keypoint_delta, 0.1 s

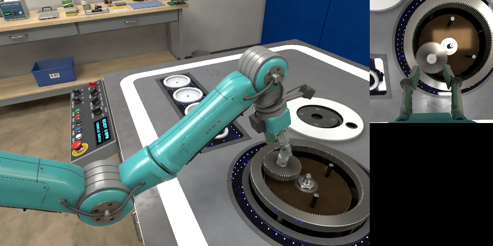R 212 422 482, 32 94 11, 34 0 -94, 50. Camera 538, -3 58 82, 100 5 0

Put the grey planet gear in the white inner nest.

R511519504500500500500500500
